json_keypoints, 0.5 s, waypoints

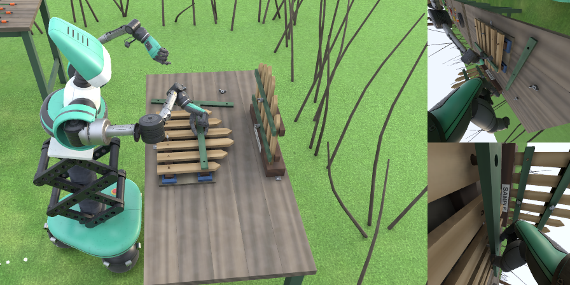R 565 -95 74, 1 -81 -58, 100 3 -2, 15, tips 15 25 125, 15 66 126, 7 45 63, -10 43 58, -21 40 54. L 432 327 198, 79 24 -57, -12 96 25, 33, tips 15 -14 124, 15 -79 125, 7 -43 74, -10 -40 66, -21 -39 59. Base. Camera 452 -1496 1405, 9 70 -70, 99 -10 2
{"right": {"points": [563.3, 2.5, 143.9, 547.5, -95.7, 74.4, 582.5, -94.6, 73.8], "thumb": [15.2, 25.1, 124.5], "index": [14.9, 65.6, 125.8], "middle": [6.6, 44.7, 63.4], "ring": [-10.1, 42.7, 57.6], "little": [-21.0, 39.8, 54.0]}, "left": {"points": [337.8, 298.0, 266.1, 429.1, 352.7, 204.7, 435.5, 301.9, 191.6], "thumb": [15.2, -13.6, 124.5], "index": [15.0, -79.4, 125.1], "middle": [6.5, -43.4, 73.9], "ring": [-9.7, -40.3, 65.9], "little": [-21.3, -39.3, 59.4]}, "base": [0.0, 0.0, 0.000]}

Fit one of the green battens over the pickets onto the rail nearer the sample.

{"right": {"points": [564.1, 2.5, 127.0, 555.6, -95.3, 57.3, 576.0, -94.7, 57.0], "thumb": [16.1, 33.6, 122.7], "index": [16.0, 57.3, 123.9], "middle": [6.6, 44.8, 63.6], "ring": [-10.3, 42.8, 57.2], "little": [-20.4, 39.8, 54.4]}, "left": {"points": [337.8, 297.9, 266.3, 429.2, 352.5, 204.9, 435.5, 301.9, 191.9], "thumb": [14.9, -13.3, 124.5], "index": [15.1, -79.4, 125.1], "middle": [6.5, -43.3, 73.4], "ring": [-9.8, -40.5, 65.9], "little": [-21.3, -39.5, 60.1]}}
